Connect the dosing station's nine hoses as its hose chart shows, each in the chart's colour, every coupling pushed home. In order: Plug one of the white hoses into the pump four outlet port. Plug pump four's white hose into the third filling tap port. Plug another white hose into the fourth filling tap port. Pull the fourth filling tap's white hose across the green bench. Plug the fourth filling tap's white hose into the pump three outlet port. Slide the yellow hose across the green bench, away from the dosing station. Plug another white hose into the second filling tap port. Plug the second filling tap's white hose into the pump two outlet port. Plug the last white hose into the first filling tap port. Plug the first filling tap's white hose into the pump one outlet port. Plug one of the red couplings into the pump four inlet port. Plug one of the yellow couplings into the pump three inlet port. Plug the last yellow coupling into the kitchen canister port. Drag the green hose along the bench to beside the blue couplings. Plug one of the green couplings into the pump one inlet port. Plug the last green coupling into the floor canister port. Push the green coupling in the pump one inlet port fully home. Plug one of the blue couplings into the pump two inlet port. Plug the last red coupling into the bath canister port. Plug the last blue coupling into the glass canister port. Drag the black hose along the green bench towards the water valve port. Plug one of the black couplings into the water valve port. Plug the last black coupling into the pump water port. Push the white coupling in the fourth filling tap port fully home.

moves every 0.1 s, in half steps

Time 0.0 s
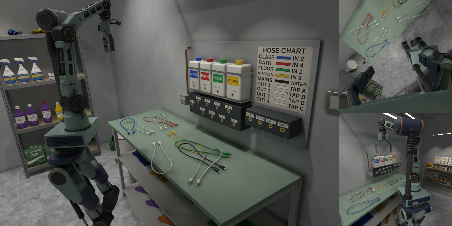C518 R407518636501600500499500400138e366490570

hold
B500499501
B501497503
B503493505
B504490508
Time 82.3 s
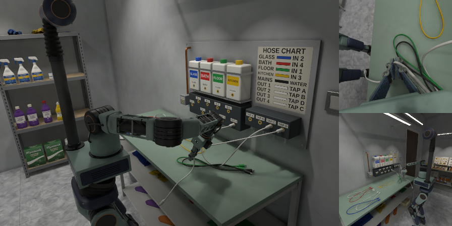C518 R522655525465586536571500570004e496575430

hold
hold
R494494494498510498500e489496487
R495486484498520496500
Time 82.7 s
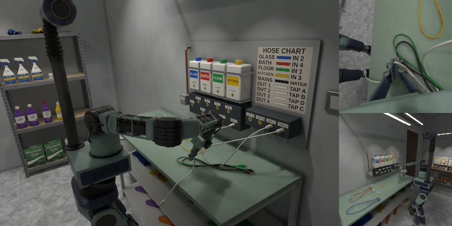C518 R522654524465586537573501568004e496574429

R497478474498528496500
R498472468496534498500
R502468466496536498500
R502468466496536498500
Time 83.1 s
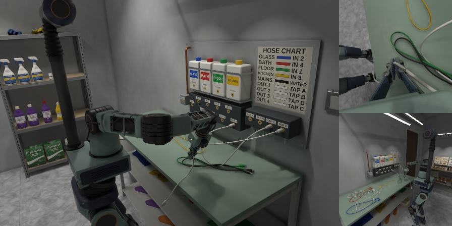C518 R522648518477588541587500549004e487567420

R502468468496536498500e452464466
R502466468496536498500e450464468
R502466470496536500500e453456476
R503466472498536500500
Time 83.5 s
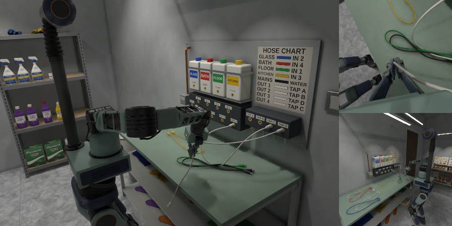C518 R522641511490590543597500522004e476557414

R503466472496536500500
R501464472496536500500
R501462474496536500500
R499462474496534502500
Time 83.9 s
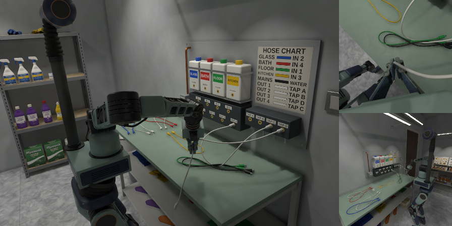C518 R523633505503591542600499494004e465545412

R497460476496534502500
R497458476496536500500e450446506
R497458476496536502500
R497458476496536502500
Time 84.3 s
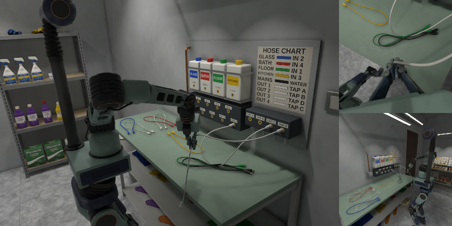C518 R522624499513592537595500467004e454533413

R499458476496536502500
R497458478496536502500
R499458480496534504500
R501462482496534504500
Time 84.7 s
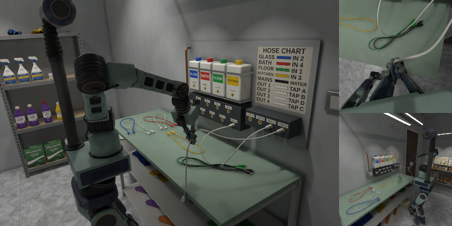C518 R521614494521593530582500443004e444521419

R505464482496536502500
R505464482498536502500e470460534
R507466484498536502500e474466533
R509466484498536504500e478466537
